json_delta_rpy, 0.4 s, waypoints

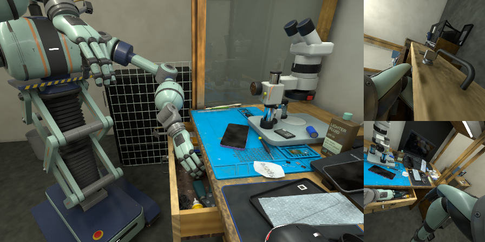R 531 -57 346, 0 0 -100, 100 0 0, 96, tips 15 -12 123, 21 106 124, 4 106 125, -13 107 122. L 686 139 19, 49 30 -82, -64 76 -11, 36, tips 15 -21 124, 21 -73 125, 4 -70 125, -12 -66 122. Camera 973 -270 428, -59 69 -41, 77 64 -3

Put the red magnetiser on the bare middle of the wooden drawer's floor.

{"right": {"position": {"x": 0.1, "y": 0.1, "z": -0.1}}, "left": {"position": {"x": -0.3, "y": -0.2, "z": -0.8}, "rotation": {"roll": 0.0, "pitch": -0.1, "yaw": 0.0}, "grip": 0.41, "thumb": {"thumb_x": -0.3, "thumb_y": 1.7, "thumb_z": 0.1}, "index": {"index_x": 0.0, "index_y": -1.7, "index_z": 0.2}, "middle": {"middle_x": 0.0, "middle_y": -2.2, "middle_z": 0.1}, "ring": {"ring_x": 0.0, "ring_y": -2.0, "ring_z": 0.0}}}
